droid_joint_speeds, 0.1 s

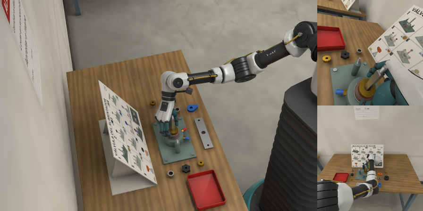R joints 27 31 70 62 -79 -36, 514 -368 82, -13 23 -96, 87 50 0, 55, tips 15 11 124, 24 82 125, 6 82 125, -10 40 66, -22 39 59. Torso joints 447. Base. Camera 1062 681 1562, -28 -61 -74, -88 48 -5

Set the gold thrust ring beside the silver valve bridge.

[0.00, 0.00, 0.00, 0.00, 0.00, 0.00, 0.55, 0.000, 0.109, 0.000, 0.000, -0.108, 0.000, 0.001, -0.106, 0.001, 0.000, 0.000, 0.000, 0.000, 0.000, 0.000, 0.000, 0.000, 0.000, 0.00]
